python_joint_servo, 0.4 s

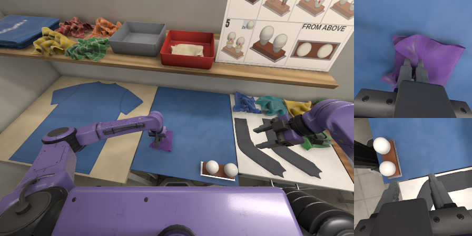R joints 115 116 76 138 -37 -108 -19, 309 -336 246, 8 41 -91, 98 -20 0, 60. L joints 60 40 92 110 -89 -97 97, 407 105 14, 1 -1 -100, -7 -100 1, 11. Torso joints 753. Base. Head 0 57. Camera 118 0 695, 54 0 -84, 0 -100 0
right.servo_j([2.001, 2.024, 1.319, 2.400, -0.640, -1.883, -0.336])
right.gripper.move(0.060)
left.servo_j([1.039, 0.699, 1.599, 1.914, -1.553, -1.686, 1.686])
left.gripper.move(0.011)
torso.move(0.753)
base.move(0.000, 0.000, 0.000)
head.move(0.000, 1.001)

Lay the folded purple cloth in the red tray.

right.servo_j([2.001, 2.019, 1.318, 2.396, -0.640, -1.883, -0.336])
left.servo_j([1.033, 0.685, 1.596, 1.899, -1.555, -1.672, 1.679])
left.gripper.move(0.006)
head.move(0.002, 1.002)
